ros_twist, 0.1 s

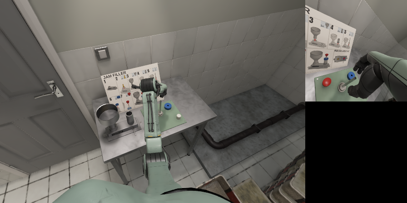R 546 470 198, 5 2 -100, 95 29 6, 53, tips 19 20 149, 30 92 150, 8 92 150, -13 48 79. Base. Head 45 48. Camera 87 56 853, 48 47 -74, 70 -71 0

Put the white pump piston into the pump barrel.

twist: {linear: {x: 0.076, y: -0.027, z: -0.026}, angular: {x: -0.02, y: -0.02, z: 0.04}}
gripper: {position: 0.052}
thumb: {thumb_x: 0.000, thumb_y: 0.000, thumb_z: 0.000}
index: {index_x: 0.000, index_y: 0.000, index_z: 0.000}
middle: {middle_x: 0.000, middle_y: 0.000, middle_z: 0.000}
ring: {ring_x: 0.000, ring_y: 0.000, ring_z: 0.000}
cmd_vel: {linear: {x: 0.000, y: 0.000}, angular: {z: 0.00}}
head: {pan: 0.00, tilt: 0.00}
